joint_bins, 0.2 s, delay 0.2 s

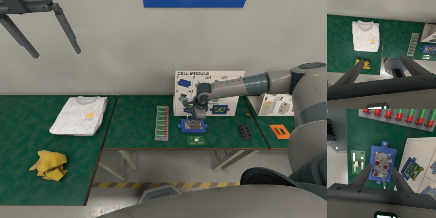R joints 77 53 -109 114 -111 68 -10, 497 -296 856, 0 -1 -100, 98 -22 1, 72. L joints 120 38 -102 86 112 -98 47, 637 258 1300, 0 0 -100, 0 -100 0, 128. Torso joints 816. Base. Camera 129 -17 1533, 59 -13 -79, -22 -98 0

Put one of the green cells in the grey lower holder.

129 129 134 130 142 133 150 54 128 128 128 128 128 128 128 255 128 128 128 128
